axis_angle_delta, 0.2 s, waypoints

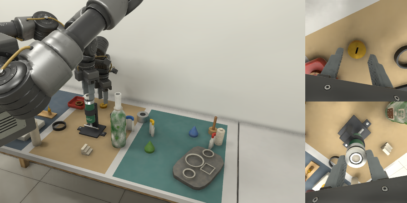R 435 -54 193, 0 0 -100, -25 -97 0, 38. L 622 59 46, 0 0 -100, -32 -95 0, 48. Base. Camera -172 -768 710, 72 47 -51, 58 -82 5

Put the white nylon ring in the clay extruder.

right position: 0.0 0.0 -0.6; gripper: 3.0
left position: 0.0 0.0 0.0
